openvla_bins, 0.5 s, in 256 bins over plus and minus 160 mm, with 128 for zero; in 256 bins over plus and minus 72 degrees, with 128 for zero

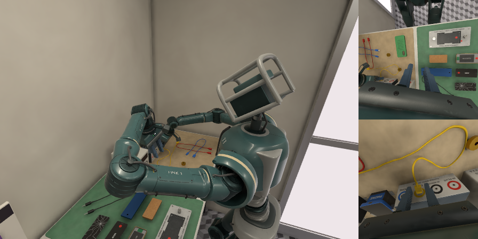R -117 185 1274, -36 79 49, -33 38 -86, 32. L -92 144 829, 26 82 52, -55 56 -62, 28. Base. Camera 775, 3 -90 -43

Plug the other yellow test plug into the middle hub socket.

137 115 121 128 130 129 74 128 128 128 128 128 128 66 128 128 128
